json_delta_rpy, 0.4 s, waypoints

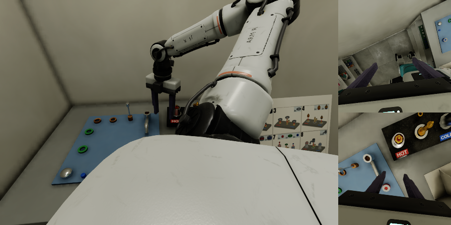R 203 -588 1002, 0 0 -100, -94 33 0, 64. L 316 198 1378, 0 0 -100, 0 -100 0, 128. Base. Head -79 37. Camera 86 -86 1390, 15 -79 -60, -98 -18 0

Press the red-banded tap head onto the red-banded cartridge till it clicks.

{"right": {"position": {"x": 64.4, "y": 91.9, "z": -38.8}, "rotation": {"roll": 0.2, "pitch": -0.3, "yaw": 0.0}}, "left": {"position": {"x": 0.0, "y": 0.1, "z": 0.2}}}
